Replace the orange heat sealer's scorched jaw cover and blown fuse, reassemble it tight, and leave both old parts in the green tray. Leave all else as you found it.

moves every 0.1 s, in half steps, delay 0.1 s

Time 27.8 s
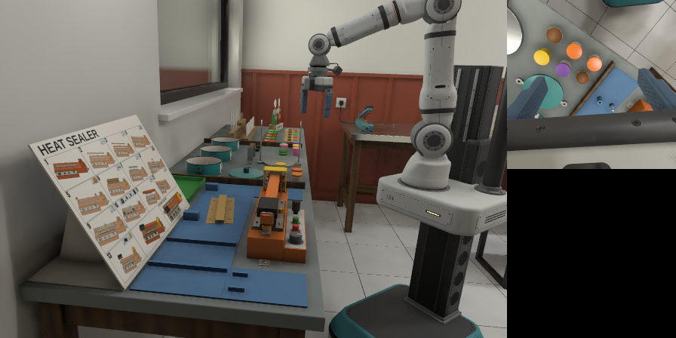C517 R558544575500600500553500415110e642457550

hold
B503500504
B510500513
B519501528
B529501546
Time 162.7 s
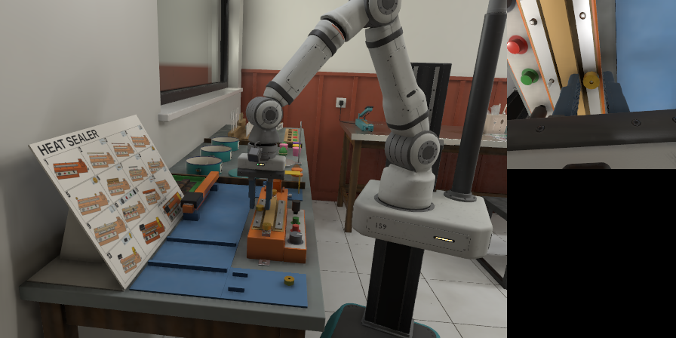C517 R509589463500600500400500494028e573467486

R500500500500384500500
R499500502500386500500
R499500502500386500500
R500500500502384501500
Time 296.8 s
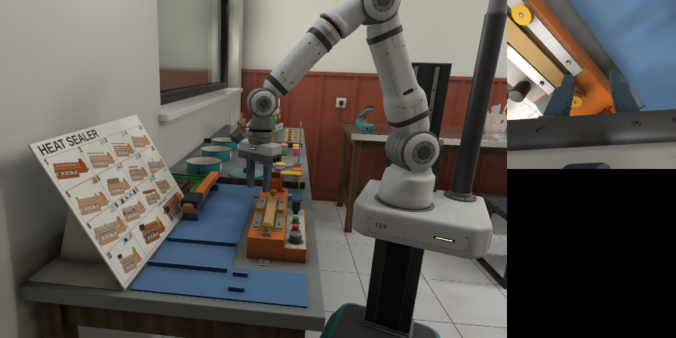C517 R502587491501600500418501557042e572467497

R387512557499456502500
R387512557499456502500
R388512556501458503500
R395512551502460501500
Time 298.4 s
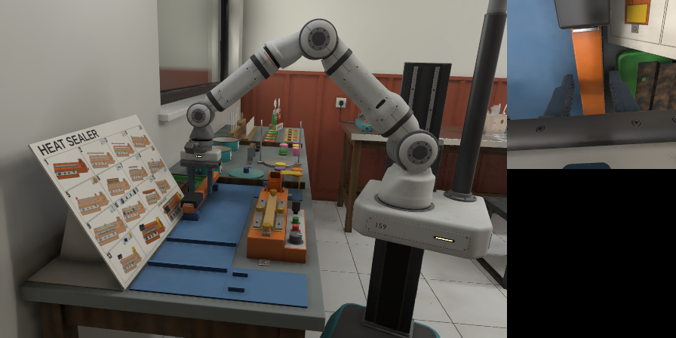C517 R466599510500600499401500511042e543488505

hold
R500502500
hold
R500500500500500500460
R500500500500500500460
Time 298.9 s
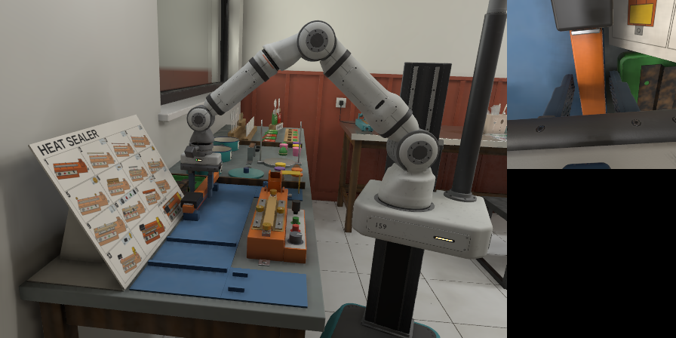C517 R466600510500600499401500511042e543488505

R500500500500500500461
hold
hold
hold
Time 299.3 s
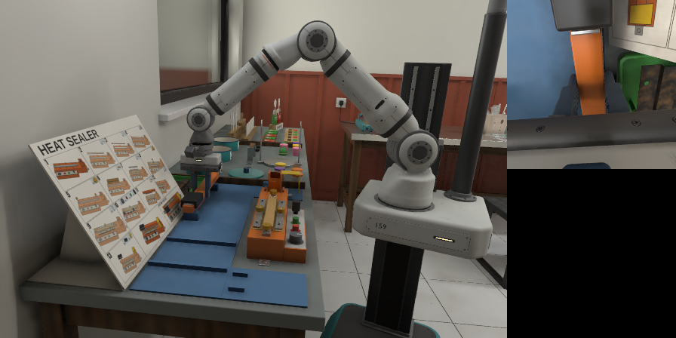C517 R466600510500600499401500511028e543488505

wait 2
R500474500
R501446498
R505416496
R513404489
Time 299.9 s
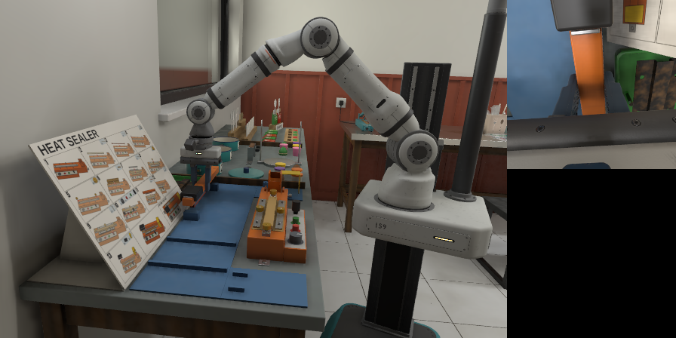C517 R467591509500600499401500512028e547484505

R533410470
R556426449
R575446432
R584460426
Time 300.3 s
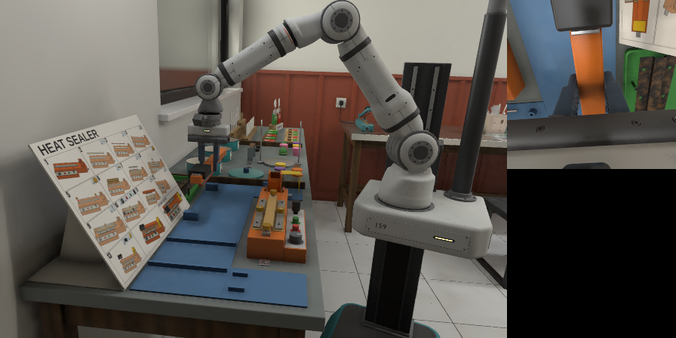C517 R477575500500600500401500512028e560474501

R588470421
R589470420
R589472420
R589476420
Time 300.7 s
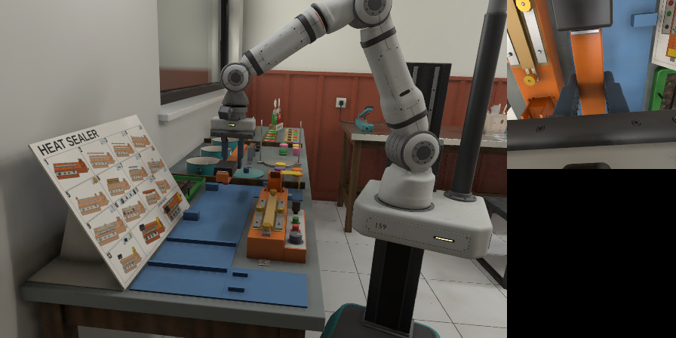C517 R495569483499600500401500512028e576465495

R589486420
R587498420
R572520435
R550542453
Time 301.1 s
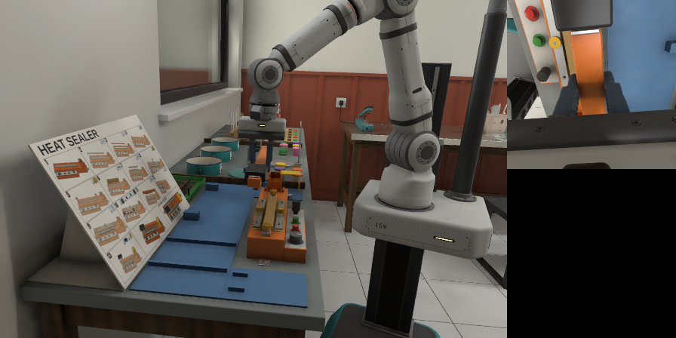C517 R512569467499600500401499511028e587461492

R528552475
R513546489
R504526498
hold
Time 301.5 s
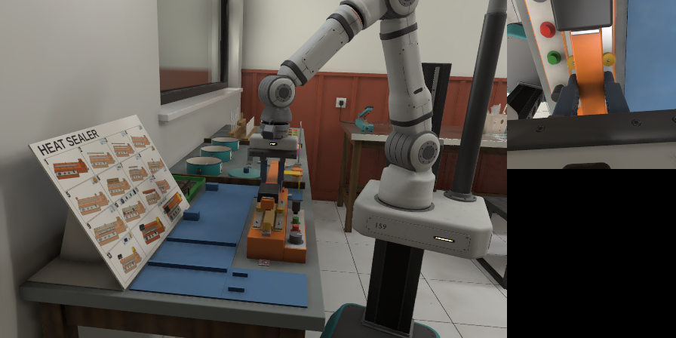C517 R516579463500600500401500512028e584462490

hold
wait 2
R500500500500502500500
R500504500500504500500
R500506500
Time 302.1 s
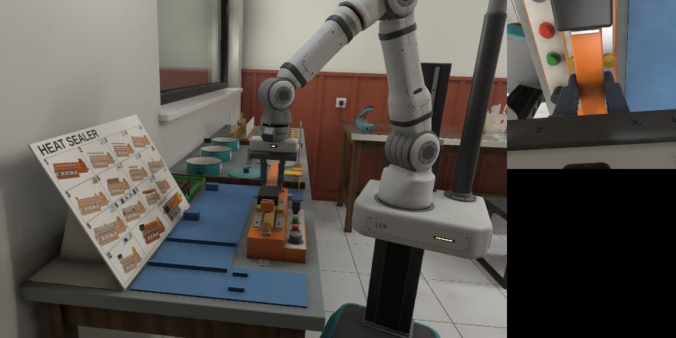C517 R516579463500600499401500512028e584462489

R500506500
R500504500500498500500
R500504500
R500504500497496501500
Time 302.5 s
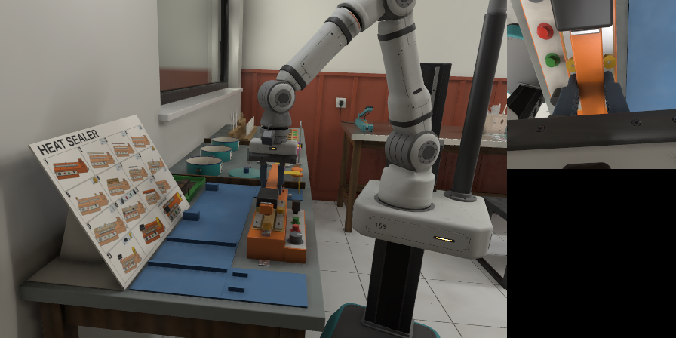C517 R516580463500600501401500513028e583463489

R500506500497494501500
R500510500497498501500
R500514500
R500516500500502500500
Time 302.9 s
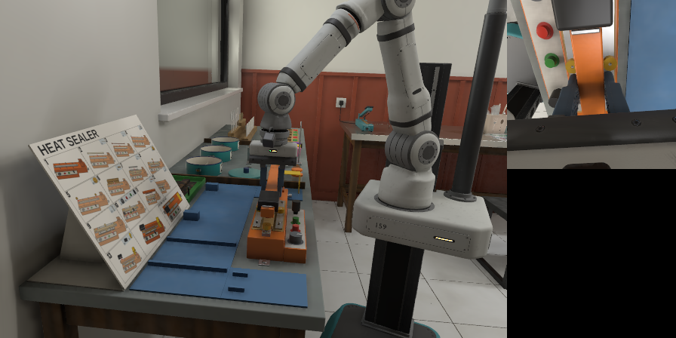C517 R516582463500600500401500511028e582463489

R501516503
R501512503
R500508500
R500504500
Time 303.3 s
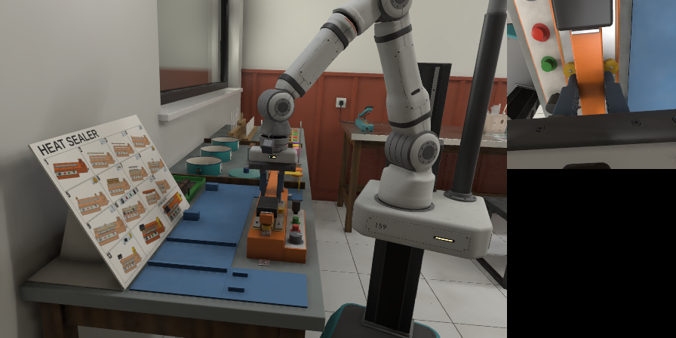C517 R516585464500600499401500512028e580464488

hold
hold
R502502501503500499513
hold
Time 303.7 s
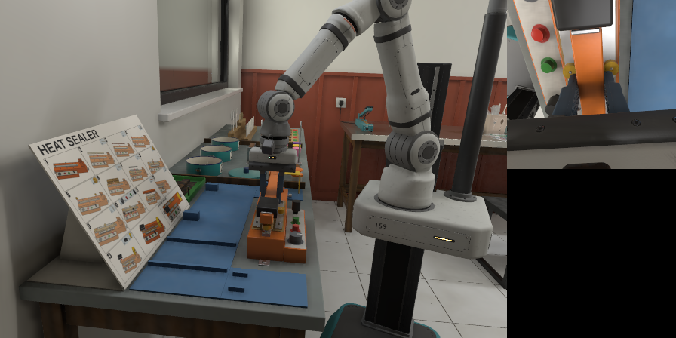C517 R515586464500600498401500512028e580464488

hold
hold
hold
hold
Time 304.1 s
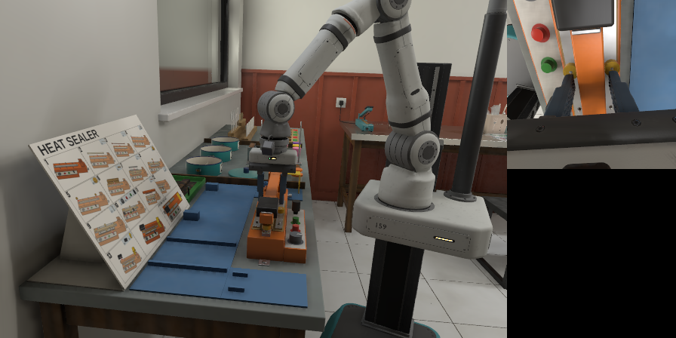C517 R516586464500600499401500512041e580464488

R500478500
R500458500
R501446503
R501448505500496500485
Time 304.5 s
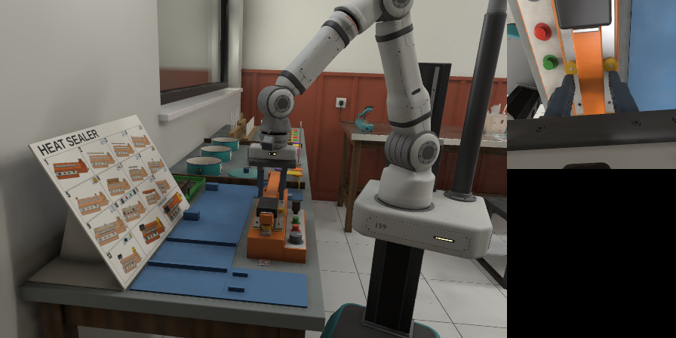C517 R516580464500600500401500512041e584462490

R506464522500484500500
R515482546501468498500
R524498576499448497500
R531504596499432497500
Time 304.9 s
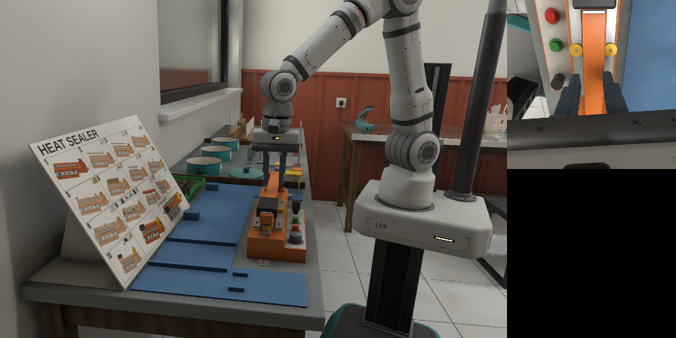C517 R518574470501600500400501495026e590460494

R536506610499422497500
R538506616499416497500
R538506619499416497500
R538508619499416497500
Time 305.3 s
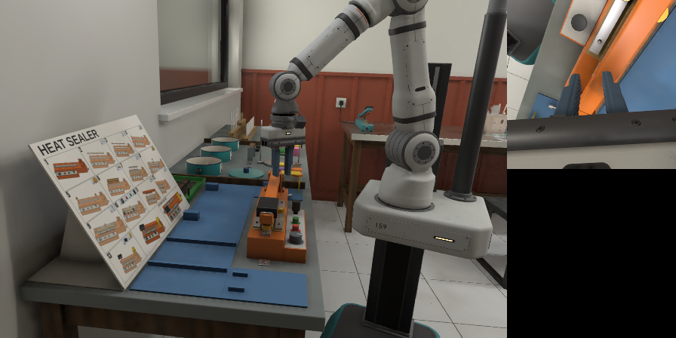C517 R526575493503600499418502442026e597458501

R538514611498420496500
R534520602498426496500
R526524579499442497500
R518526557501460498500
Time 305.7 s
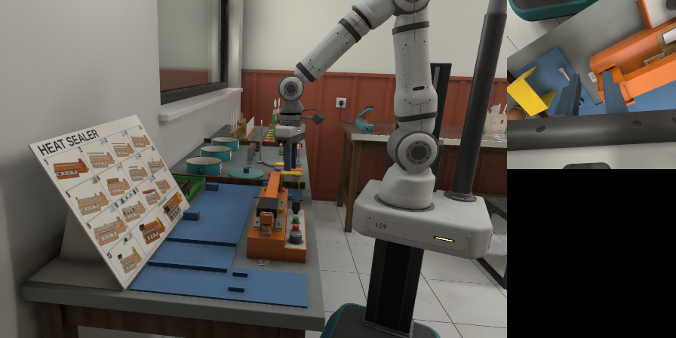C517 R534579515505600498460500408026e599458505

R512528539501472498500
R508530530500478500500
R508550530500478500500
R510572531500480500500
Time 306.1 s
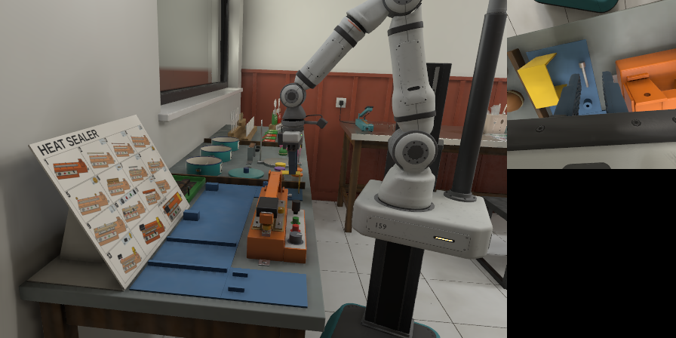C517 R536585523506600499480500402026e593459508

R507572520499486497500
R502554508
R502528501
R500510500
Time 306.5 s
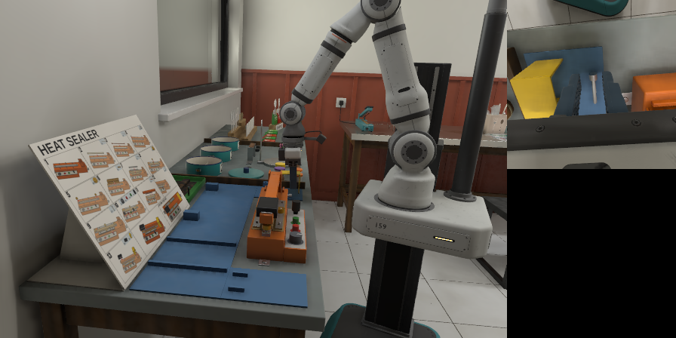C517 R537598527508600499488500401026e583463512

hold
hold
R499514497502502501500
R499530497
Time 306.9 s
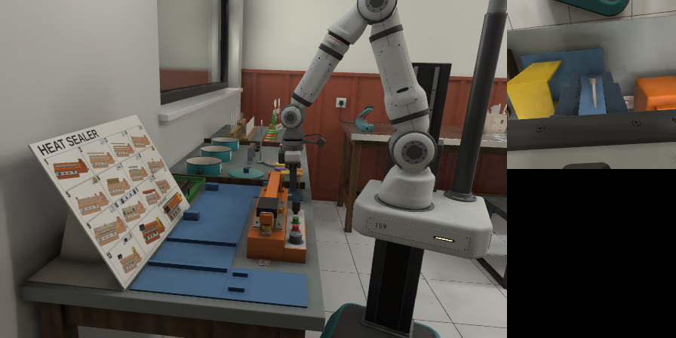C517 R537599527507600499488500401026e582463512

R498532496500502500500
R498522499
R500510500
hold
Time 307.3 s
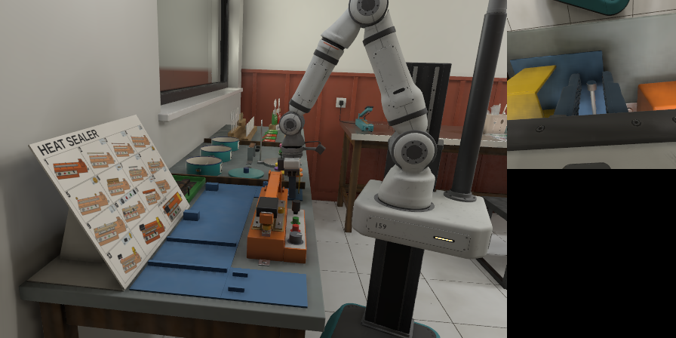C517 R537605526507600499487500401026e577465513

hold
R500500500500500500494
hold
hold
hold
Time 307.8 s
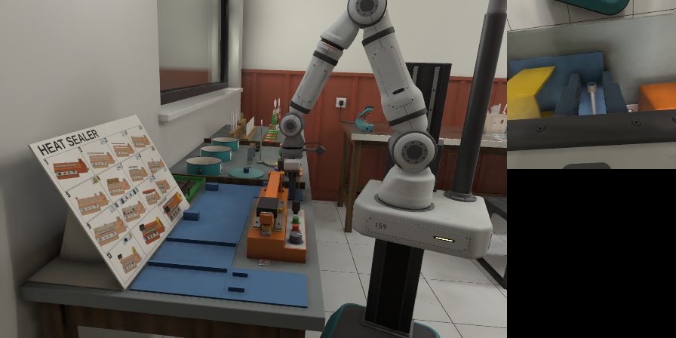C517 R537605526507600499487500401020e577465513

R500498500500500500494
hold
R500500500500500500496
hold
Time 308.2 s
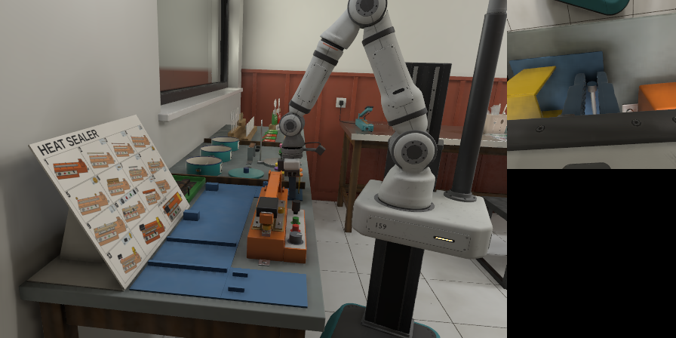C517 R537605526507600499487500401012e577465513

R500500500500500500497
hold
R500500500500500500497
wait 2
R500474500500500500497
R500444500
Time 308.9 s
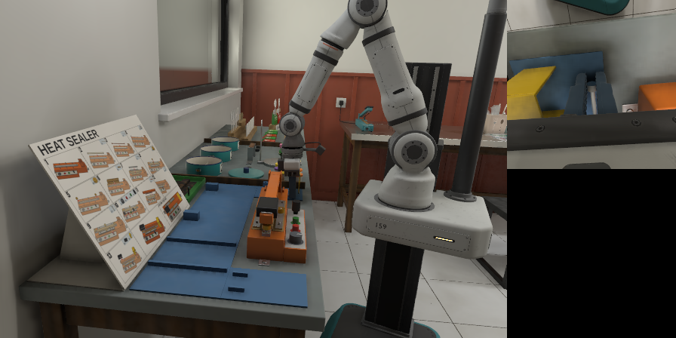C517 R537603526507600499487500401011e578464513

R500420500
R500412496
R503402479499500502500
R508398458500500504500
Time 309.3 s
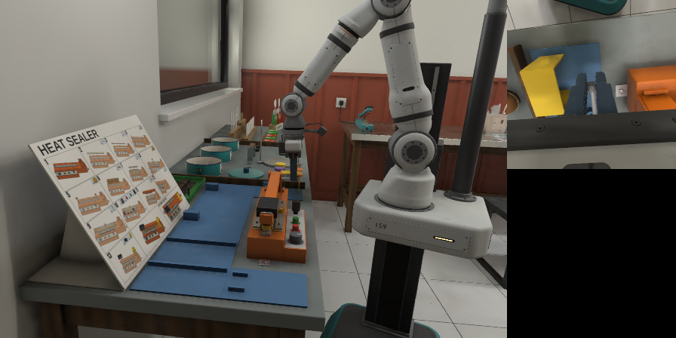C517 R537585525506600499487500401010e595459508

R513420441501498505500
R514450432501498505500
R510478441500498504500
R509498457498500503500
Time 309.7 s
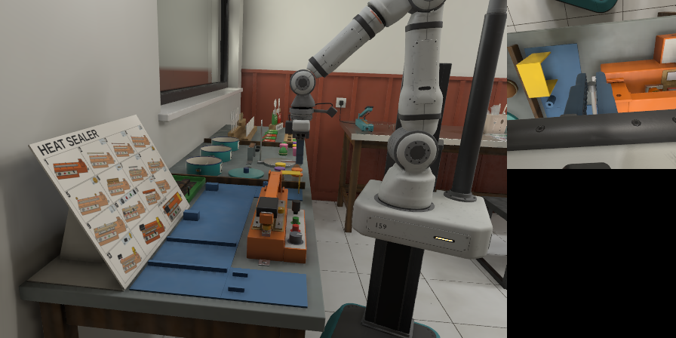C517 R540572512502600500488501401010e611456503

R507524463498500503500
R507544463
R503552474
R501548489499500502500
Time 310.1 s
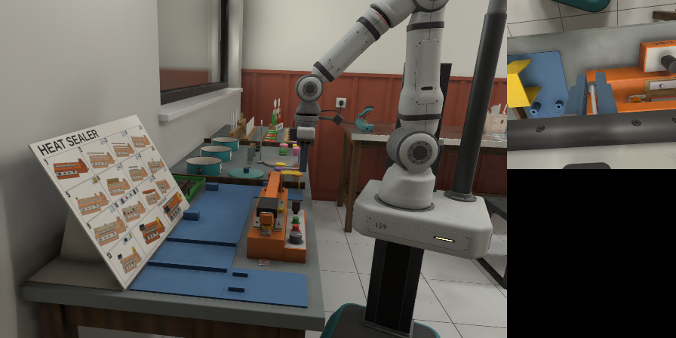C517 R541580505501600500488500401010e608457502

R501530498
hold
hold
R499500502
hold
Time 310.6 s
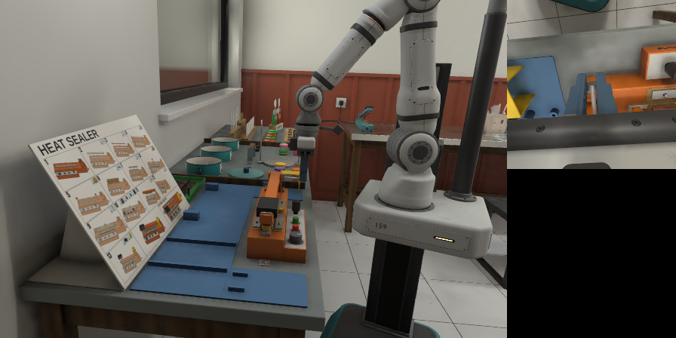C517 R541584505500600500488500401010e605457502

R495500501
R488500500
R483500502
R480500503
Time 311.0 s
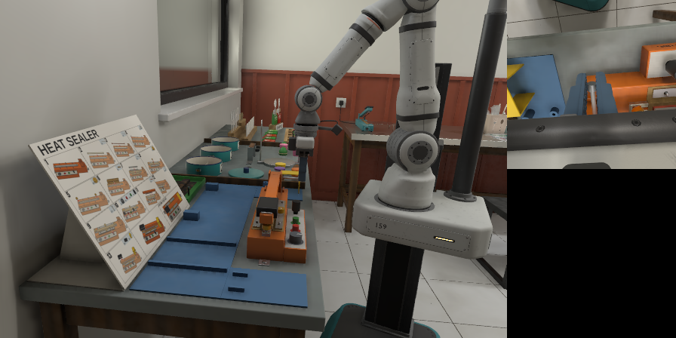C517 R539584505500600500488500401011e603457502

R473498503
R464498503
R461498503
R461498503501500505504
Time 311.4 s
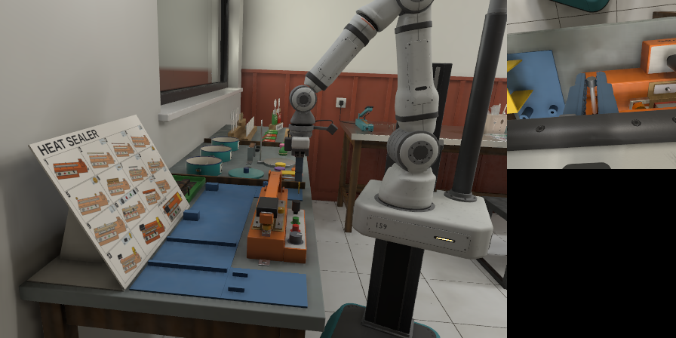C517 R537584505502600499488500401012e599458503

R459498504
R459498504
R473500503499500502497
R486500501
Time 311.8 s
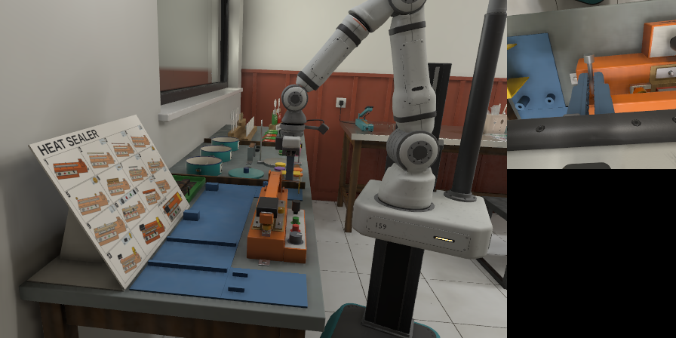C517 R530584506500600500488500401006e595459503

hold
hold
hold
hold
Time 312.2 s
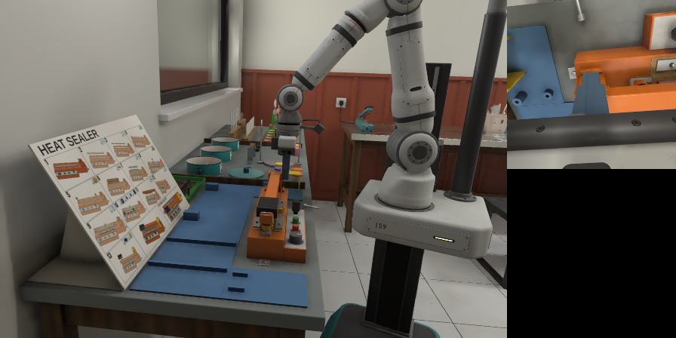C517 R528584506500600499488499401000e594459503

hold
hold
R512484502500500500530
R523468504
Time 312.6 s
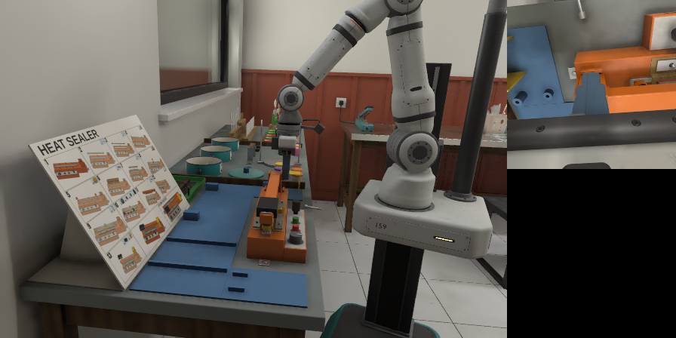C517 R528583506500600499488499401000e595458503

R529460505
R525466505
R515482502
R506494501
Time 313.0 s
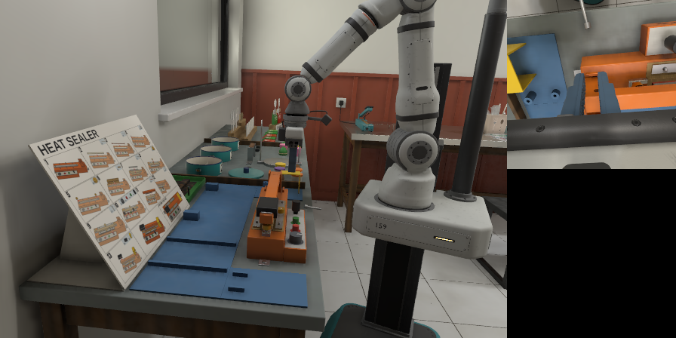C517 R534576507500600499488499401024e605457503

hold
hold
hold
hold
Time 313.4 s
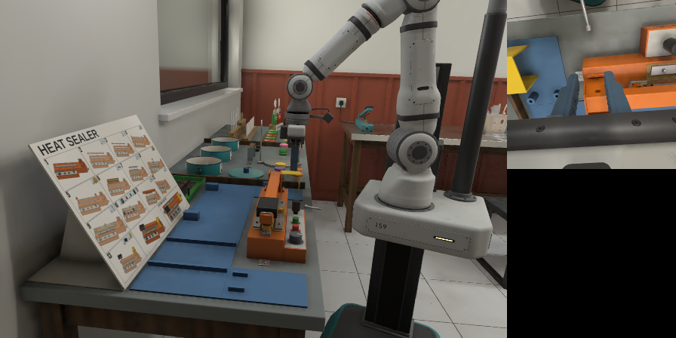C517 R534576507500600499488499401030e605457503

R503496499500524500494
R505494499499552502500
R510492499498578503500
R510490499497594505500
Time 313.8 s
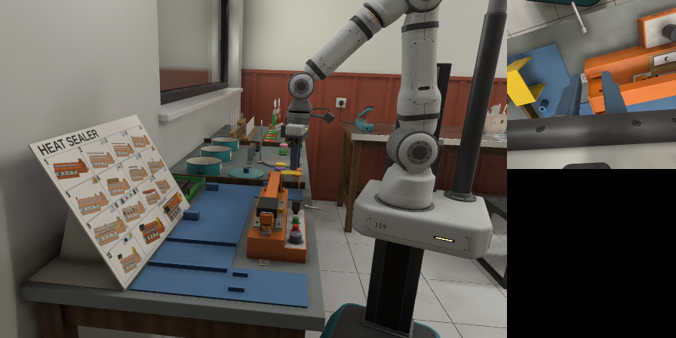C517 R535575507499600499457499410024e607457502

R513488498495600504500
R513488498494602503500
R512490500492602502500
R510490499492602502500
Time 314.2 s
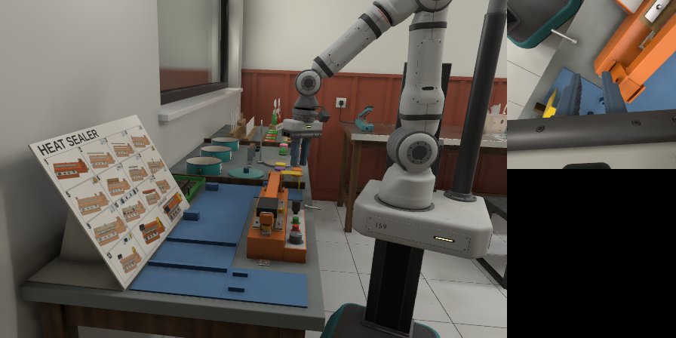C517 R538573507495600498408494462024e614456502

R511488497492602502500
R513488498492602502500
R512490500490602501500
R512490500487600502500
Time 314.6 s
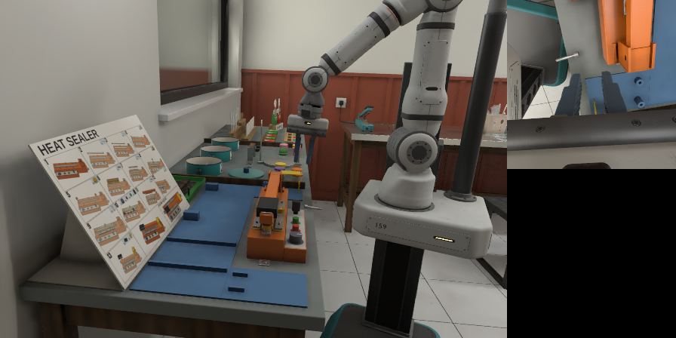C517 R540570506491600497406493534024e620456502

R510490499487600502500
R513488498487602499500
R510488499487600499500
R510490499486596501500
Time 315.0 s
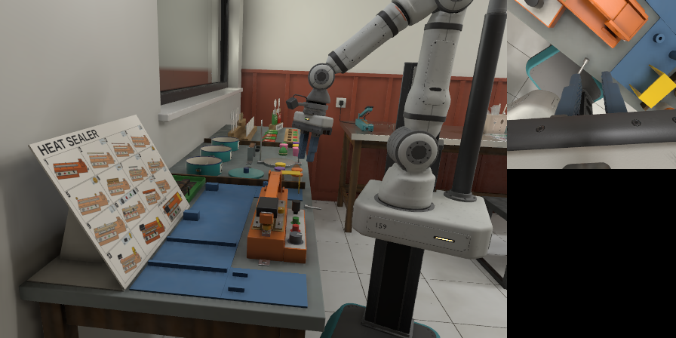C517 R542568506488599495453498588024e626457501

R510492499488578500500
R507494499491556500500
R503496499494530499500
hold
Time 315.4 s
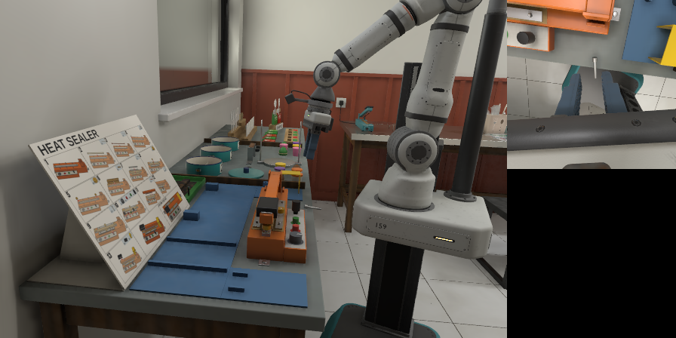C517 R544567506485599494494505600024e630457501

R500500500500502500500
hold
hold
hold
R500508500e500508500
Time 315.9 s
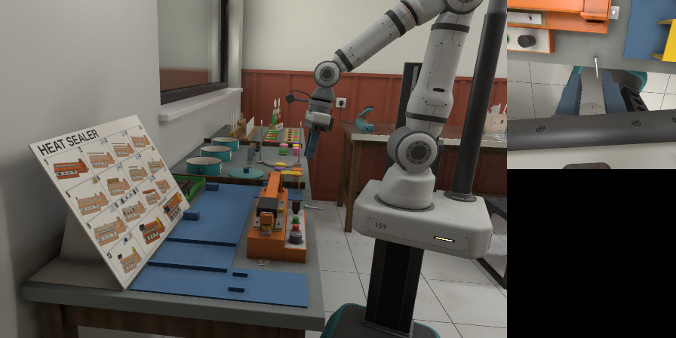C517 R544567506485599495495505600024e630457501

R500520500e500520500
R500534500e500534500
R500546500e496540500
R500554500e490542501
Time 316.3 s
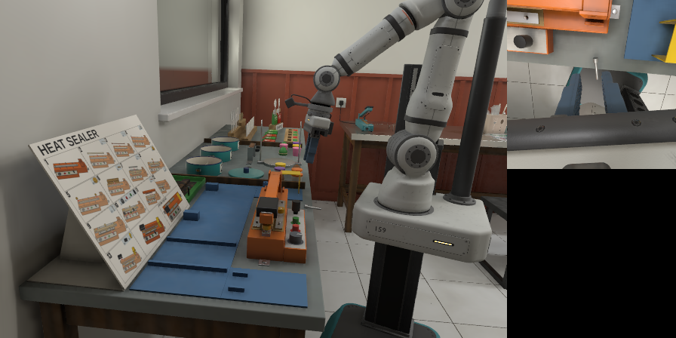C517 R544572506485599495495505600024e629463501

R500548500e495542501
R500542500e500542500
R500540500e502542501
R500540500e500542500
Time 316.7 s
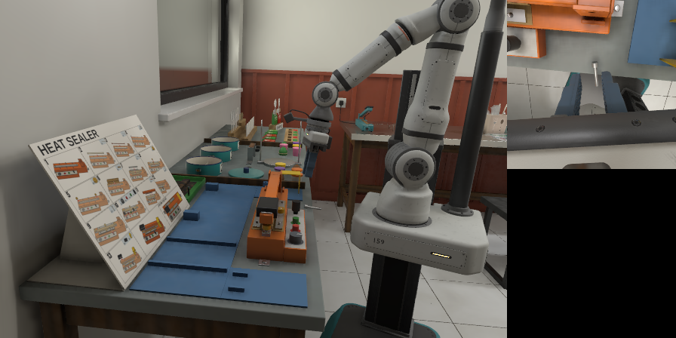C517 R544582506485599495495505600024e628472501

R500540500e500542500
R500538500e503542499
R500542500e500542500
R500540500e500542500
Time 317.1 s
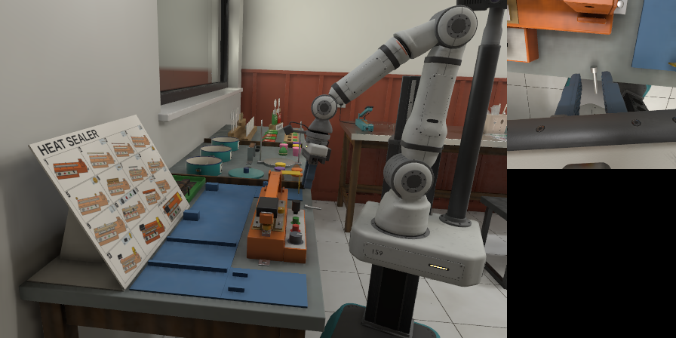C517 R544591506485599495495505600024e628481501

R500540500e500542500
R500534500e505542499
R500524500e510538499
hold
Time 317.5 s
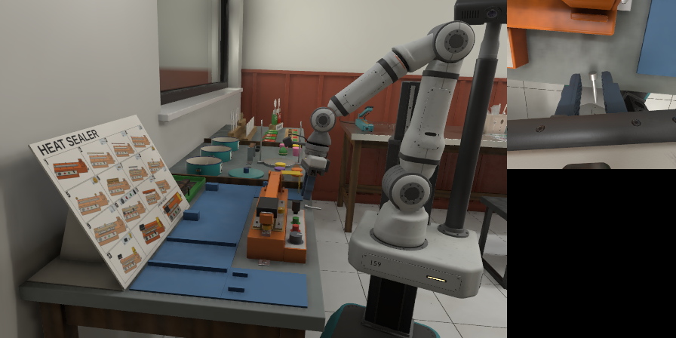C517 R544599506485599495495505600024e629489501

hold
hold
hold
hold
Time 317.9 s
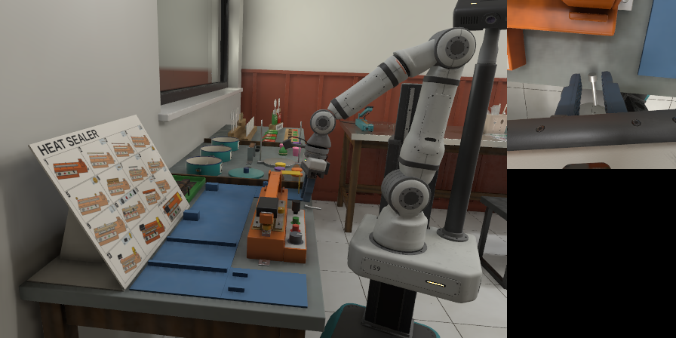C517 R544599506485599495495505600024e630490501

R497514501500498500496
R496528500499498502500
R496530500
R498522499
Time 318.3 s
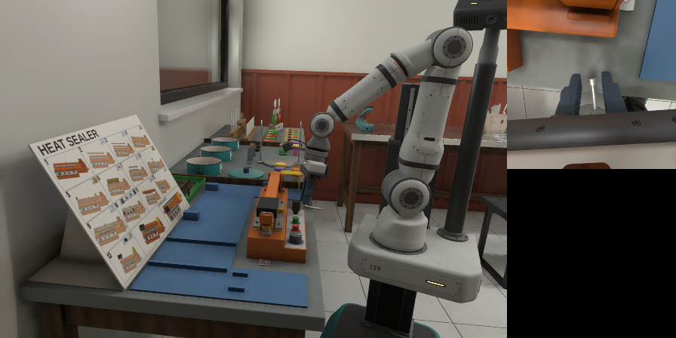C517 R543603506485599494494505600020e626489501

R498512499
hold
hold
R500500500500500500493
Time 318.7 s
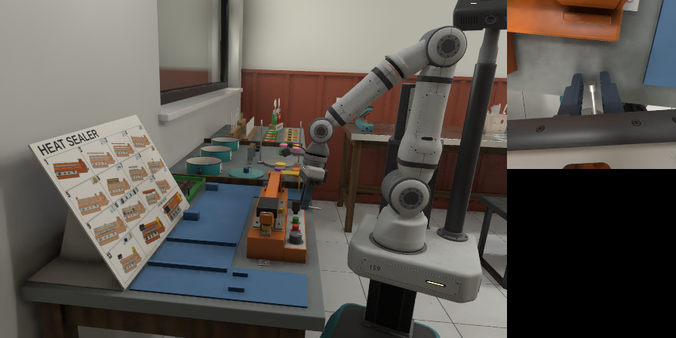C517 R543605506485599494494505600020e624489501

hold
hold
R500500500500500500494
hold
